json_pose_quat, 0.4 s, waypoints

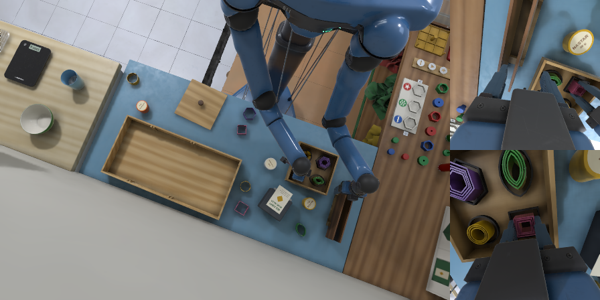R 446 263 36, 0 26 -96, 100 -1 -1, 37. L 475 458 125, 14 9 -99, 13 -99 -7, 68. Base. Camera 655 -63 1371, -14 -5 -99, -35 94 0
{"right": {"position": [0.446, 0.263, 0.036], "rotation": [0.096, -0.705, -0.697, -0.092], "gripper": 0.037}, "left": {"position": [0.475, 0.458, 0.125], "rotation": [0.039, -0.994, -0.063, -0.075], "gripper": 0.068}, "base": [0.000, 0.000, 0.000]}

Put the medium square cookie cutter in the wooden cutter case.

{"right": {"position": [0.446, 0.263, 0.034], "rotation": [0.097, -0.704, -0.697, -0.092], "gripper": 0.052}}
